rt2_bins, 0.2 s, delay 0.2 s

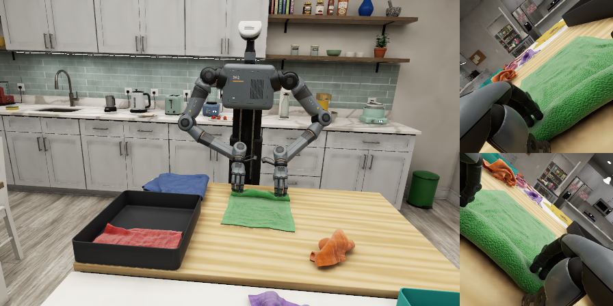R 390 -11 808, 22 0 -97, 97 1 22, 32, tips 17 23 124, 26 71 124, 6 71 124, -15 72 121. L 410 177 809, 25 1 -97, -97 -1 -25, 32, tips 17 -23 124, 26 -71 125, 6 -71 125, -15 -72 121. Base. Camera 1736 33 1388, -96 -7 -28, -8 100 3

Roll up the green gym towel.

0 128 128 128 128 128 128 198 129 135 126 128 126 127 128 127 127 129 125 128 129 128 126 128 128 128 183 128 128 128 128 128 128 128 127 128 128 128 128 128 128 128
